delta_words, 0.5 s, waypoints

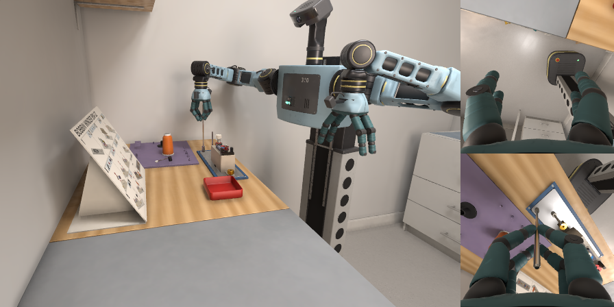R -131 227 1318, 0 100 0, 92 0 -40, 0, tips 19 -8 131, 19 8 131, -19 6 130, -19 -6 130. L 307 187 726, 0 100 0, -51 0 86, 112, tips 19 66 131, 19 -66 131, -19 -66 131, -19 66 131. Base. Camera 406, 1 29 96, 100 -2 0

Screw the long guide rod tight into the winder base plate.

R left 12 up 1 away 16 cw 70 open 1t500510496i500482492m500487493r500513493 L near 1 tipaway 0 B500500500
